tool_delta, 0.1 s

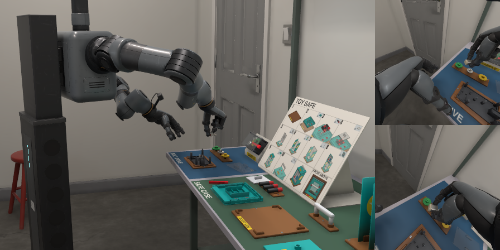R 97 406 1708, -11 98 14, 79 1 61, 5, tips 17 33 123, 25 62 124, 6 45 63, -14 43 56. L -49 418 1712, 54 81 -22, -29 -7 -95, 96, tips 17 13 122, 29 -106 123, 6 -107 125, -18 -107 121. Base. Camera 508, 0 21 98, 100 0 0

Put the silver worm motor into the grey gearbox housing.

R500481500503500481495t502509498i499492498m500500500r500500500 L500500500 B500500500
